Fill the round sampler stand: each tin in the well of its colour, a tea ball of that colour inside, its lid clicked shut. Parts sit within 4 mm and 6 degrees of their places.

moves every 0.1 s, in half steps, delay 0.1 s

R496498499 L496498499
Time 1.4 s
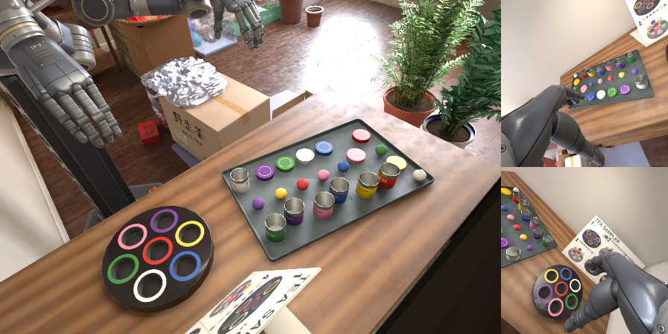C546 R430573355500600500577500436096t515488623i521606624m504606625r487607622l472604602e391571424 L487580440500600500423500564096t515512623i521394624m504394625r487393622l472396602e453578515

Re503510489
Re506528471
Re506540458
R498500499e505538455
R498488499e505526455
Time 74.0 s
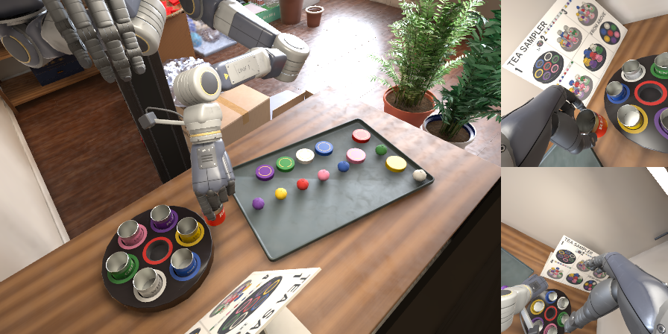C546 R459538343499600500548500413096t515488623i521606624m504606625r487607622l472604602e444552403 L470623343501600498489502599026t515482624i516426625m507455563r490458556l478458551e519589430

L397500468498516501500e445484443
L399506470500516500500e441492449
L408524471500514500500e442502459
L422540475498512501500e447510470
L450548486498508501500e464518486
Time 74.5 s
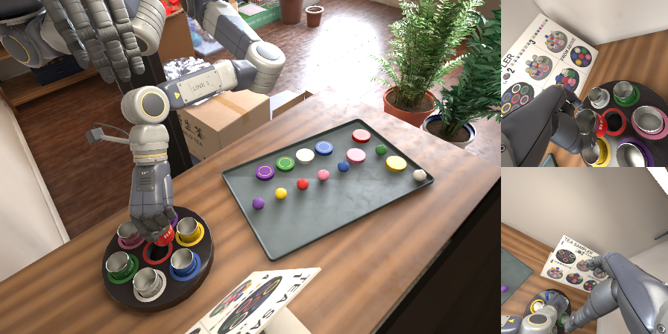C546 R459538343500600500548500413096t515488623i521606624m504606625r487607622l472604602e444552403 L443626334501600498503502600026t515482624i516426625m507455563r490458556l478458551e503587416

L478544496e483520499
L496526501
L501508502
hold
hold
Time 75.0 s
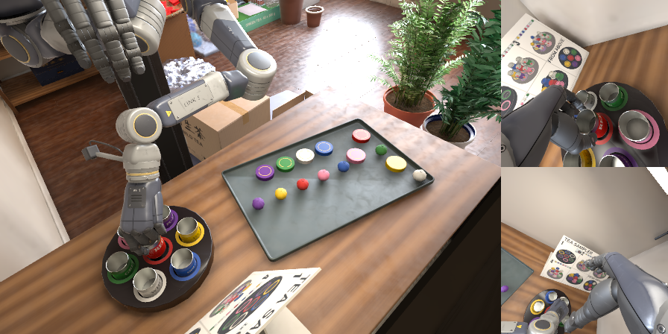C546 R459538343500600500549500413096t515488623i521606624m504606625r487607622l472604602e444552403 L439634332500600497506503600026t515482624i516426625m507455563r490458556l478458551e498590414

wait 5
L501502504t502483497i501517496r500499500
L503506503t502481497i501518496
L503508503i502519496
L501508504
L499510502t501481496
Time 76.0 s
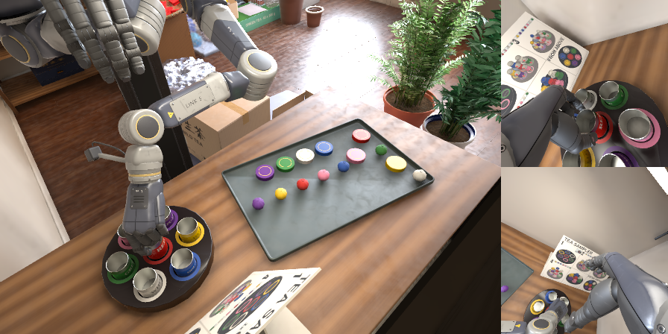C546 R459538343500600500548500413096t515488623i521606624m504606625r487607622l472604602e444552403 L439635333500600497505503600025t516481624i514427625m507455563r490457556l478458551e498591415

L499510502
L499510502
L501508502
L500508500
L500508500
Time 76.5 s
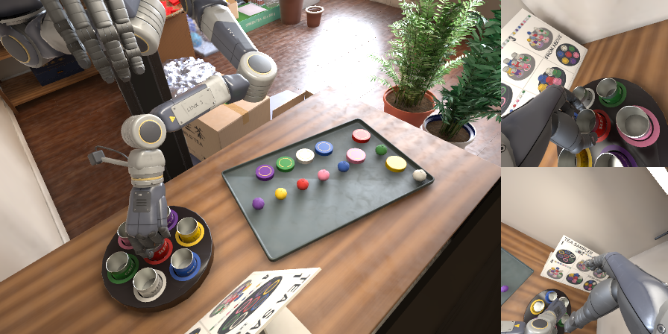C546 R459538343500600500548500413096t515488623i521606624m504606625r487607622l472604602e444552403 L439638333500600497506503600026t516481624i515427625m507455563r490457556l478458551e498593415

L499510502
L499510502
L499506502
L499502502
hold
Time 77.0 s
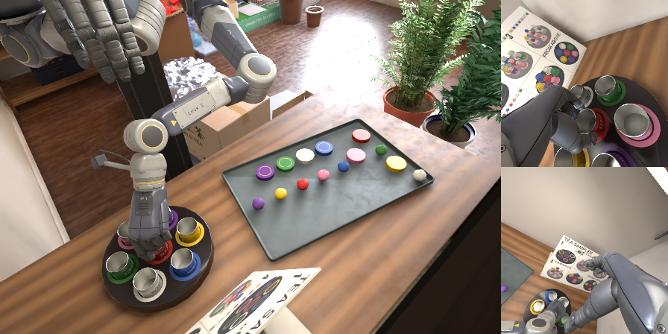C546 R459538343500600500548500413096t515488623i521606624m504606625r487607622l472604602e444552403 L439641333500600497506503600025t516481624i515427625m507455563r490457556l478458551e498594416

hold
Lt500491498i501510498
L499500502t501500500i500501500
Lt500502500i500498500
Lt500503500i500497500
L499498502t500503500i500497500
L499492502t500504500i500495500m500501503r500501502l500501501
L501472502t499503500i500496500m500501507r500502504l501503503
L508454506m500502507r500501503l500501504e514478498
L535454521500496500500t499500500m500501507r500501506l500501503e535482512
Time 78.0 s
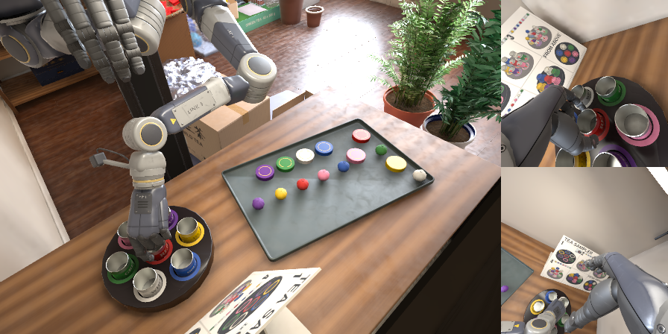C546 R459538343500600500549500413096t515488623i521606624m504606625r487607622l472604602e444552403 L439638333500600497506503600033t516486624i515420626m507456566r490458558l478459552e498593415

L563462537501494502500t499501500i500499500m500500505r500501505l500501506e555492531
L578476545501494502500t500501500r500501505
L586490549500492500500r500500502
L586498551500492500500r500500502
L584500550502492499500e553510566
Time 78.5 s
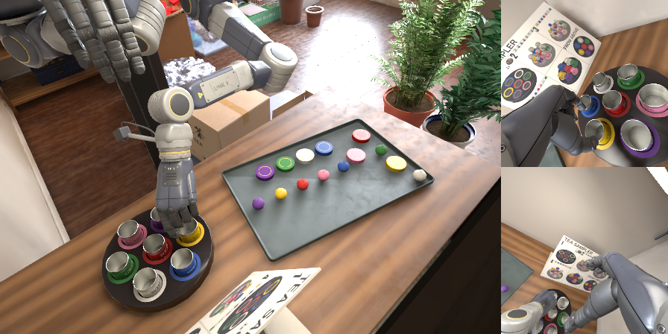C546 R459538343500600500549500413096t515488623i521606624m504606625r487607622l472604602e444552403 L457630342499600497500503600035t515488624i515419625m507457574r490460565l478461559e512593425

L584498550502492499500e549506567
L584498550500492500500e542508571
L584502550500492500500e537510575
L583506548499492498500e531510574
L576522544502492499500
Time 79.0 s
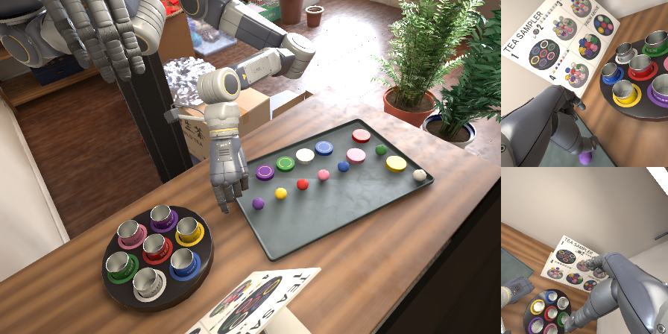C546 R459538343500600500548500413096t515488623i521606624m504606625r487607622l472604602e444552403 L481630355499600496492504600035t515488624i515419625m507456574r490460566l478461559e526596446

L563536537502494499500
L540540523
L518538511500498500500
L503522503
L498506501
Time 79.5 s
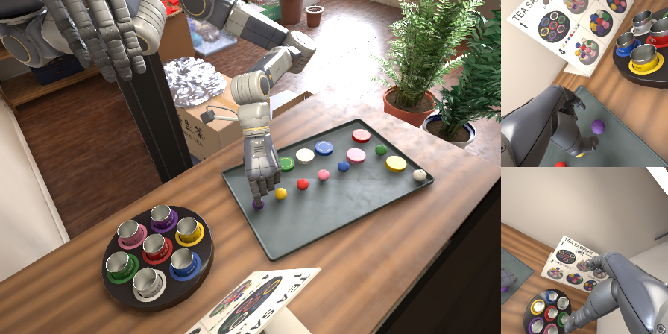C546 R459538344500600500549500413096t515488623i521606624m504606625r487607622l472604602e444552403 L496639364499600497487503599035t515488624i515419625m507456574r490460566l478461559e528602461

hold
hold
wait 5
L498500501499500498500
L498506501
L496510499499500498500
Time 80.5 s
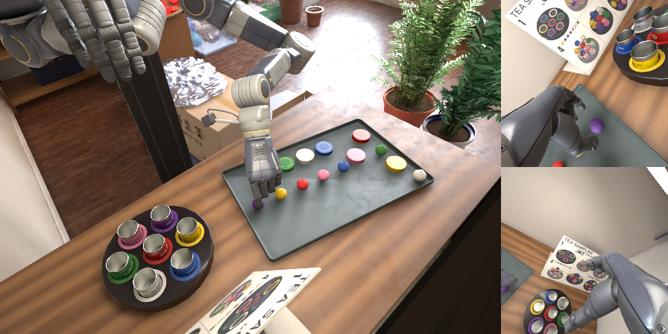C546 R459538343500600500549500413096t515488623i521606624m504606625r487607622l472604602e444552403 L496640364500600497487503599035t515488624i515419625m507456574r490460566l478461559e528602461

L498510501
L498508501e501498498
L498508501
L496510501
L496510501
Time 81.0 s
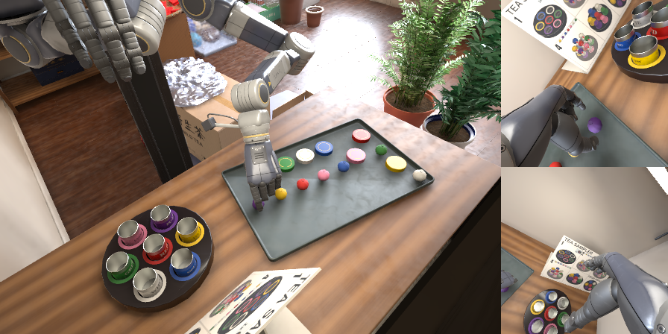C546 R459538343500600500549500413096t515488623i521606624m504606625r487607622l472604602e444552403 L496643363501600496487504599035t515488624i515419625m507456574r490460566l478461559e527603461

L498510501
L498510501
L498510501
L498508501
L498508501
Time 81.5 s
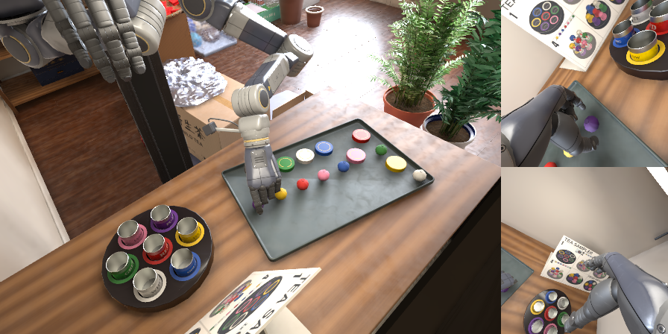C546 R459538343500600500548500413096t515488623i521606624m504606625r487607622l472604602e444552403 L496646363501600496487504599035t515488624i515419625m507456574r490460566l478461559e527605462

L498510501
L496510501
L497510503
L499510502
L498510501
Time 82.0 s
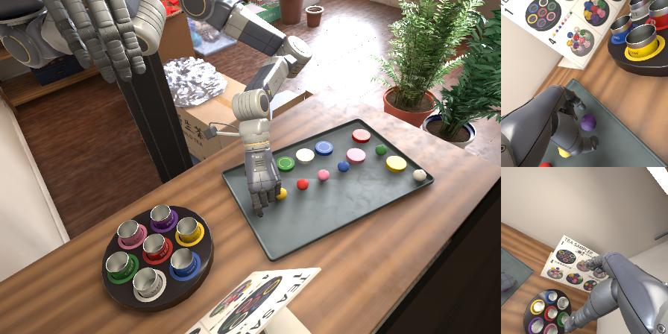C546 R459538343500600500548500413096t515488623i521606624m504606625r487607622l472604602e444552403 L496649363501600496487504599035t515488624i515419625m507456574r490460566l478461559e526606463

L498508501
L498498501
hold
hold
hold
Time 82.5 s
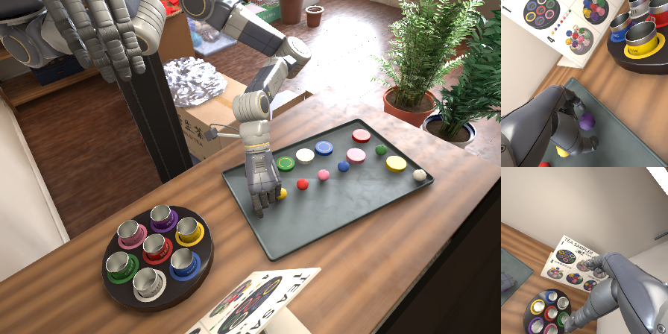C546 R459538343500600500549500413096t515488623i521606624m504606625r487607622l472604602e444552403 L496650363501600497487503599035t515488624i515419625m507456574r490460566l478461559e525607463

hold
hold
L498492501t500496500i500504500
L498486501t500495500i500505500
L496488501t500495500i500505500
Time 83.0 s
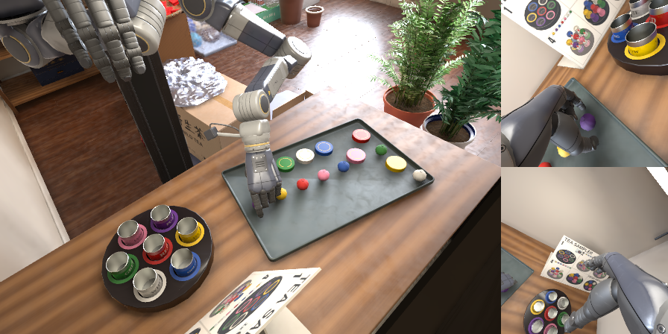C546 R459538343500600500548500413096t515488623i521606624m504606625r487607622l472604602e444552403 L496649363501600496487504599033t515487624i515420625m507456574r490460566l478461559e525607463

Lt500496500i500505500
Lt500496500i500505500
Li500505500
Lt500496500i500505500
Lt500496500i500506500
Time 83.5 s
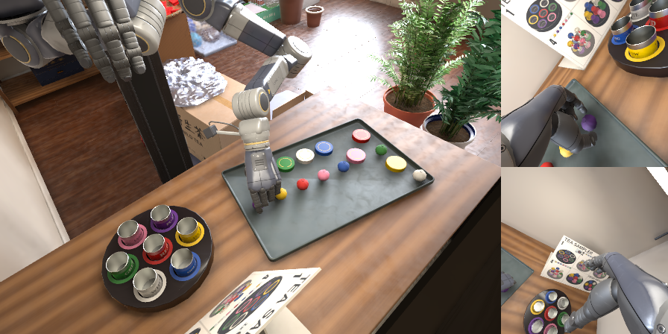C546 R459538343500600500548500413096t515488623i521606624m504606625r487607622l472604602e444552403 L496648363501600496487504599023t515481624i515428626m507456574r490460566l478461559e526606463

Lt500496500i500506500
Lt500496500i500506500
Lt499496500i500506500
Lt500496500i500501500
Lt500497499i501505498
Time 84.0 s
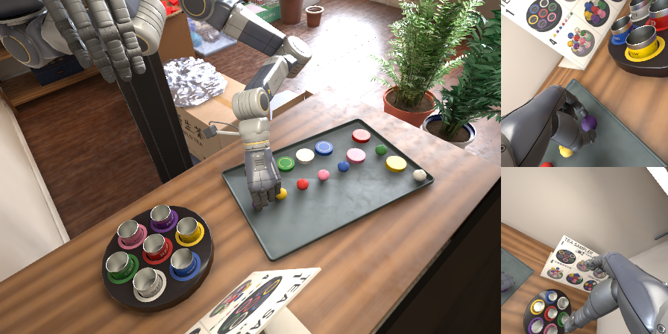C546 R459538343500600500548500413096t515488623i521606624m504606625r487607622l472604602e444552403 L496648363501600496487504599016t515476625i515435626m507456574r490460566l478461559e526606463

L498496501t501493498i502509497m500500498r500500498l501499498
L496474499t501489497i502513496m500500497r500500497
L487450498i501511497l501499497
L465434494500504500500m500500497r500500497
L443428490500508500500m500500497r500500497l500500498e508464450
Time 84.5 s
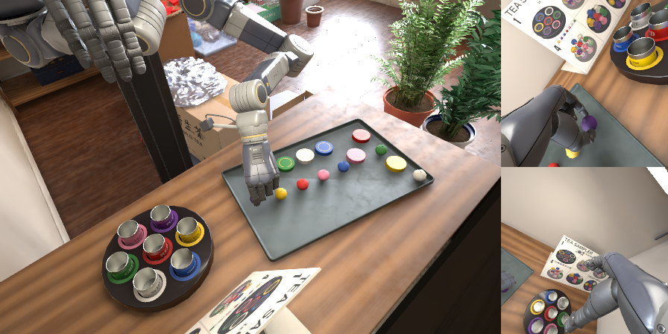C546 R459538343499600500548500413096t515488623i521606624m504606625r487607622l472604602e444552403 L494641363501600496488504599015t515476624i515436625m507456571r490460563l479460557e527604461

L420442484502512499500m500500497l500500498e499466435
L404462481502514499500m500500497r500500497l500500498e485478429
L398480478500516500500e475486430
L396490479500516500500m500500497r500499497l500499498e469492432
L396496479500516500500e461494432
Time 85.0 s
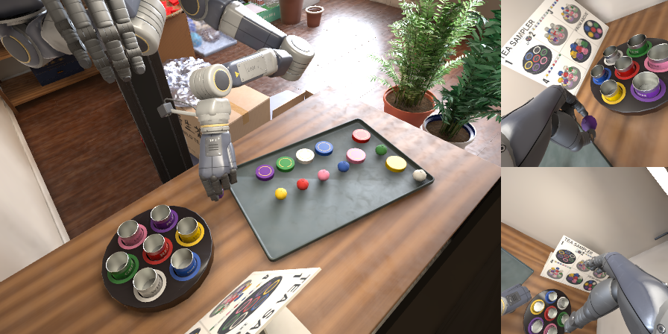C546 R459538343500600500548500413096t515488623i521606624m504606625r487607622l472604602e444552403 L470630358500600497500503600015t515476624i515436625m507456567r490460559l479460554e524597444

L396500481498516501500m500500497r500499498l500499498e458494435
L400504480498514501500e455494440
L407506482500512500500m500499498r499499498l500499498
L427510486500510500500
L452514492498508501500
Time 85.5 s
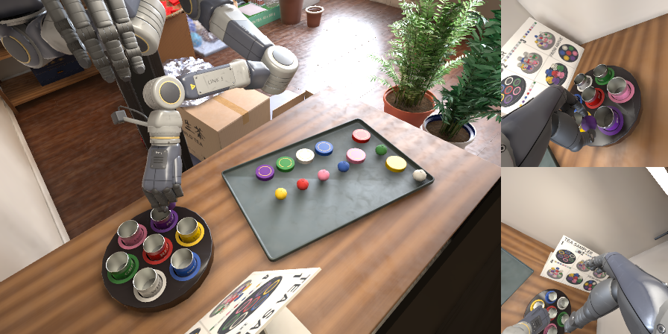C546 R459538343500600500548500413096t515488623i521606624m504606625r487607622l472604602e444552403 L443631353500600497514503599015t515476624i515436625m507456563r490458556l478459551e512595426

L476508497
hold
L499500502
hold
hold
hold
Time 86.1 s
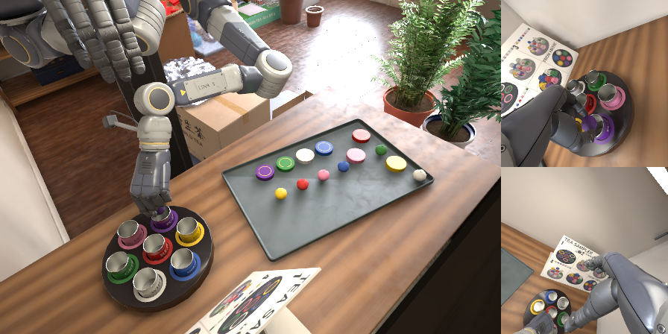C546 R459538343500600500549500413096t515488623i521606624m504606625r487607622l472604602e444552403 L439633352500600496516504599015t515476624i515436625m507455563r490458556l478458551e508596423

L498504501
L500512500
L500512500
L498510501t501491498i501508498r500499500
L499506502t500497500i500503500
L499502502t500501500i500499500r500501500
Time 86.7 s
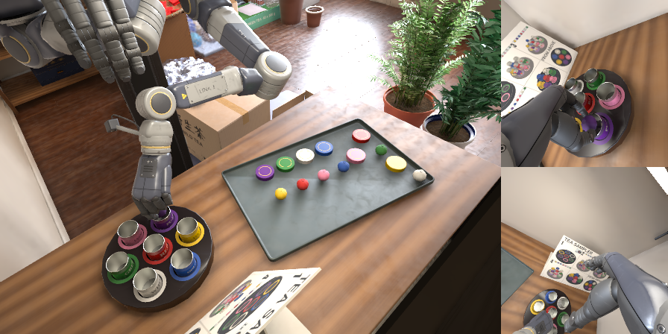C546 R459538343500600500548500413096t515488623i521606624m504606625r487607622l472604602e444552403 L439635352500600496516504599015t515476624i515436625m507455563r490458556l478458551e507598424

Lt500502500i500498500r500501500
Lt500503500i500497500
Lt500503500i500497500
L501498502t500502500i500496500m500500502r500500501l500501501
L519492507500496500500t500499500i500496500m500501506r500501504
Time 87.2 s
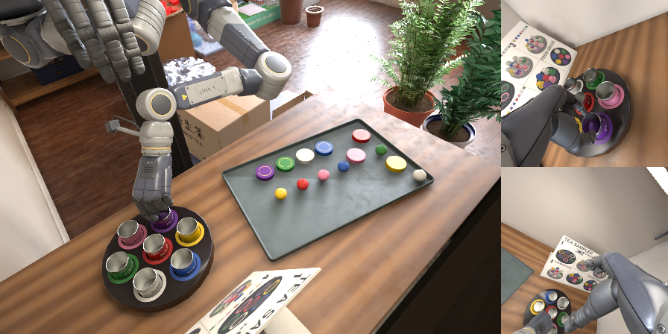C546 R459538343500600500548500413096t515488623i521606624m504606625r487607622l472604602e444552403 L439636352500600496516504599020t515479624i515433625m507455563r490459556l478458551e507598424

L542484515500492500500t500499500r500499505l500501504e530494522
L566484520500488500500i500498500m499500506r500501506l501501503e543496537
L587490524500486500500t500502500i500497500m499500506l501501506e547502553
L596496528500484500500r500500502e546506562
L596496528502484499500r500500502l500501504e542508565
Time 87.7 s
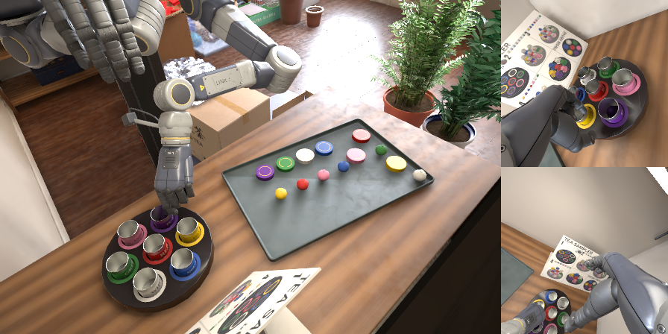C546 R459538343500600500549500413096t515488623i521606624m504606625r487607622l472604602e444552403 L453633355500600496508504600022t515479624i515428625m506456571r490460562l478460555e516598432

L596498528502484499500r500500502l500500502e536506564
L596498528500482500500m500500501r500500502e535504567
L594500528500482500500r500500502l501500501e528504567
L594500528502484499500e523504564
L596502528502484499500e518502561
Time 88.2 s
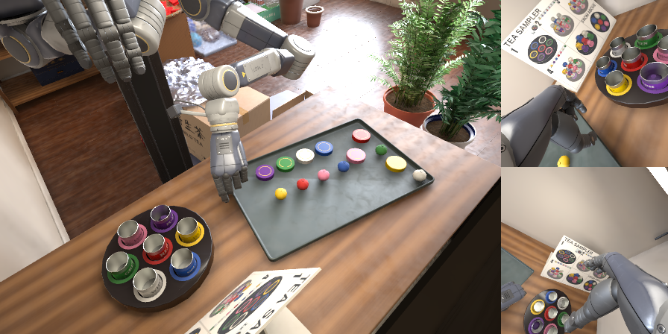C546 R459538343500600500549500413096t515488623i521606624m504606625r487607622l472604602e444552403 L481633363500600496491504600024t515480624i515426626m506457574r490459565l478461559e526600451

L593506526500482500500e514502561
L589514526500484500500e508506556
L580524524500486500500e502510549
L557530516500490500500
L529530508499494498500
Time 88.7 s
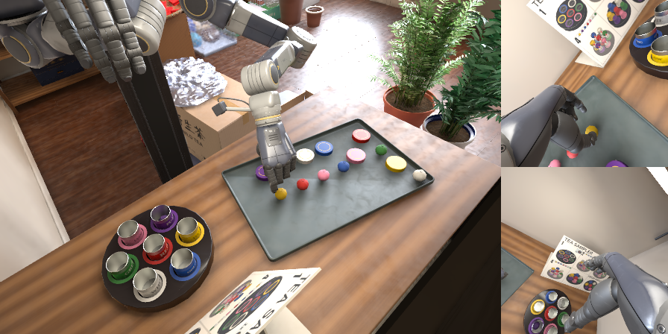C546 R459538343500600500549500413096t515488623i521606624m504606625r487607622l472604602e444552403 L506636369500600497476503597024t515480624i515426626m506457574r490460566l479461560e530602468

L509520503
hold
hold
hold
L498510501
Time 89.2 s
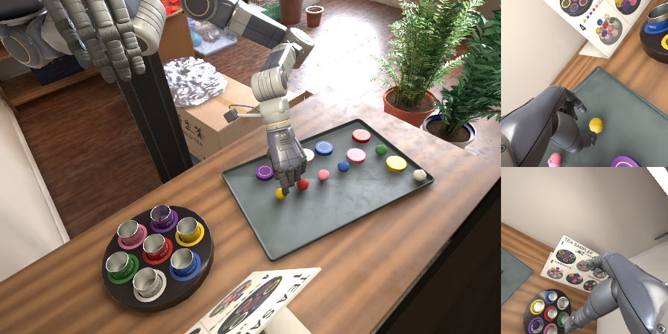C546 R459538343500600500548500413096t515488623i521606624m504606625r487607622l472604602e444552403 L511641370500600496474503596024t515480624i515426626m506457574r490460566l479461560e529604472

L498522499501498498500
L498528499
L496526501t500496500i500505500
L497520503t500495500
L496512501i500506500
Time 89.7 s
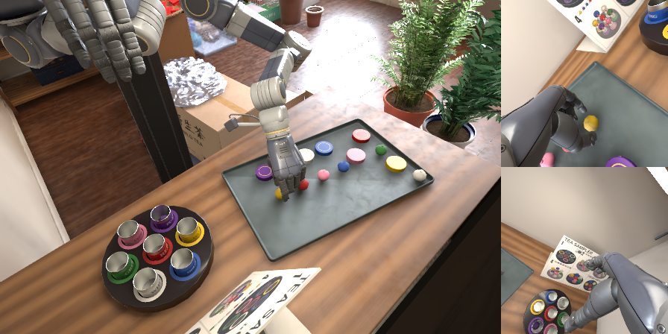C546 R459538343500600500548500413096t515488623i521606624m504606625r487607622l472604602e444552403 L511647370501600497473503596022t515479624i515428626m506457574r490460566l479461560e527606472

L498504501t500496500i500506500
L498500501t500497500i500506500
Lt500497500i500506500
Lt500499500i500503499
Lt500495499i501507498m500500499r500500499l500500499
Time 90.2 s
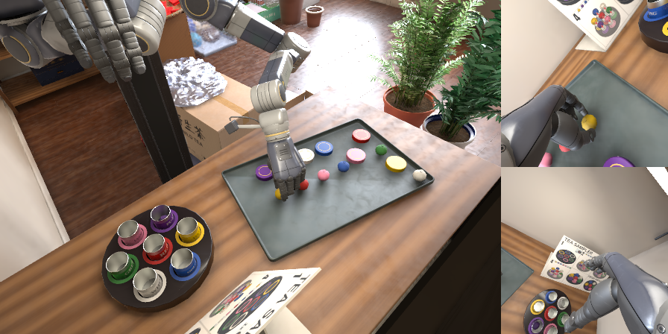C546 R459538343500600500548500413096t515488623i521606624m504606625r487607622l472604602e444552403 L511648370501600497473503596015t515475624i515434626m506456574r490460566l479461560e526607472

L496494501t501490498i502510497m500500497r500500497l500500497
L494472500500502500500t501488497i502511497e510482491
L486448494t501487497i501511497m500500497r500500497e517472480
L466432483500506500500m500500497r500500497l501499497e517468459
L443428471500508500500m500500497e511466440
